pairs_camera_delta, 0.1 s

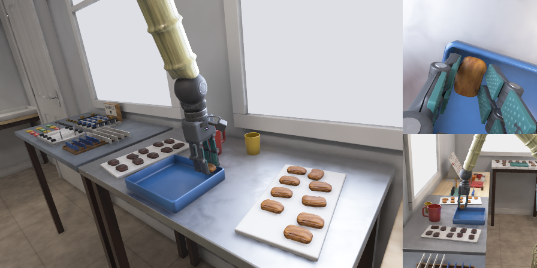R 15 88 756, 19 90 39, -66 41 -63, 35. Base. Camera 391, -12 -94 -32

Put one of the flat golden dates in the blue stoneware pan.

position x=+2 y=+26 z=+8 rotation rx=-0.1 ry=-0.5 rz=-0.1 grip=-2 | base forward=+0 left=+0 turn_left=+0.0
